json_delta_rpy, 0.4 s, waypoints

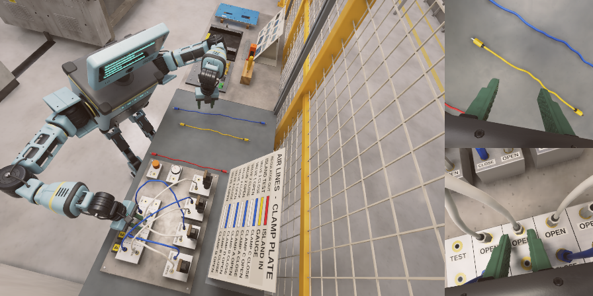R 612 -359 78, 51 23 -83, 42 -91 1, 25. L 425 243 202, -8 5 -100, 64 77 -1, 57. Base. Camera 916 -356 1062, -26 46 -85, 76 64 11

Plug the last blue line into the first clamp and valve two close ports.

{"right": {"position": {"x": -62.8, "y": -10.8, "z": 37.1}, "rotation": {"roll": -1.4, "pitch": 2.6, "yaw": 0.4}, "grip": 0.30}, "left": {"position": {"x": -0.4, "y": -0.1, "z": 0.1}}, "base": {"forward": 0.0, "left": -0.1, "turn_left": 0.0}}
